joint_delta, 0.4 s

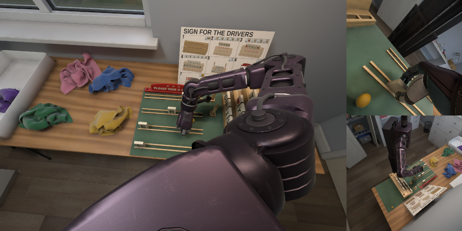R joints 44 67 -83 115 -85 63 71, 273 -200 60, 15 8 -98, -79 60 -7, 25, tips 12 20 104, 19 58 105, 5 59 105, -8 34 55, -18 33 50. Torso joints 735. Base. Head -32 64. Camera 103 -36 655, 37 -23 -90, -53 -85 0

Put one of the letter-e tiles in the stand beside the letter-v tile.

R500500500501499500501491t500505500i499496499m499496499l500500499 B500500500
